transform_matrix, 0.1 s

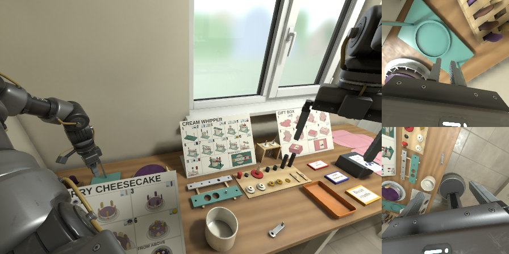R 527 1 1168, 0 0 -100, 0 -100 0, 110. L 228 698 864, 0 0 -100, 5 100 0, 22. Base. Camera 120 59 1357, 67 57 -47, 64 -77 0
right matrix: 1.000 0.000 -0.001 0.527 0.000 -1.000 0.000 0.001 -0.001 0.000 -1.000 1.168; gripper: 0.110
left matrix: -0.999 0.053 0.005 0.228 0.053 0.999 -0.004 0.698 -0.005 -0.004 -1.000 0.864; gripper: 0.022
base: 0.000 0.000 0.000

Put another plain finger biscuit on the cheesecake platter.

right matrix: 1.000 0.000 0.000 0.527 0.000 -1.000 0.000 0.001 0.000 0.000 -1.000 1.168
left matrix: -0.972 0.235 -0.001 0.195 0.235 0.972 0.002 0.731 0.002 0.001 -1.000 0.863
